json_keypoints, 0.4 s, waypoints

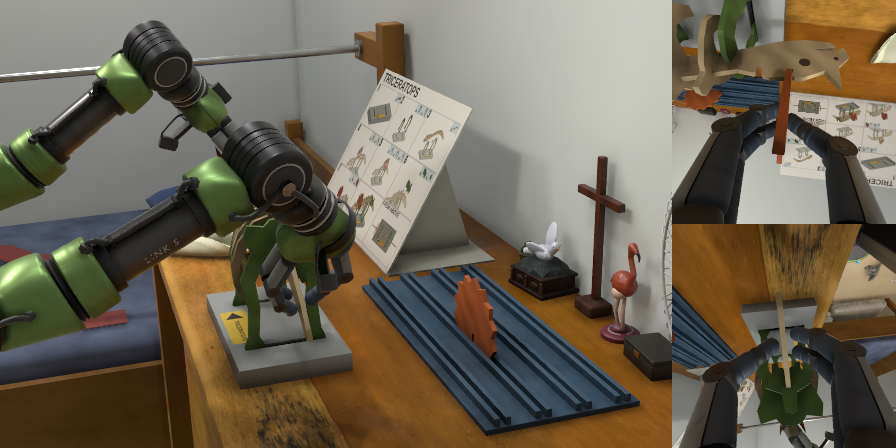R 490 -60 135, -7 49 -87, -100 -4 6, 12, tips 0 -14 144, 12 15 146, -12 16 145. L 505 277 212, 58 -6 -81, 3 100 -5, 0, tips 0 8 144, 12 -9 146, -12 -8 146. Base. Camera 250 -1122 593, 25 91 -32, 96 -27 -4
{"right": {"points": [499.0, -118.7, 239.2, 506.2, -59.1, 134.1, 474.3, -60.5, 136.0], "thumb": [0.0, -13.7, 143.6], "index": [11.5, 15.0, 145.5], "middle": [-11.5, 15.7, 145.4]}, "left": {"points": [434.8, 284.1, 309.2, 505.0, 286.9, 211.3, 504.4, 267.0, 212.4], "thumb": [0.0, 8.4, 144.4], "index": [11.5, -8.5, 146.0], "middle": [-11.5, -8.4, 146.2]}, "base": [0.0, 0.0, 0.000]}

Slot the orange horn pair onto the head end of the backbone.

{"right": {"points": [498.7, -118.9, 231.4, 501.5, -59.2, 126.7, 478.4, -60.2, 128.1], "thumb": [0.0, -9.4, 145.4], "index": [11.5, 8.9, 146.7], "middle": [-11.5, 10.3, 146.6]}, "left": {"points": [434.8, 283.9, 297.4, 504.9, 286.7, 199.5, 504.3, 266.7, 200.5], "thumb": [0.0, -13.2, 132.2], "index": [11.5, 9.7, 136.8], "middle": [-11.5, 11.5, 136.3]}}
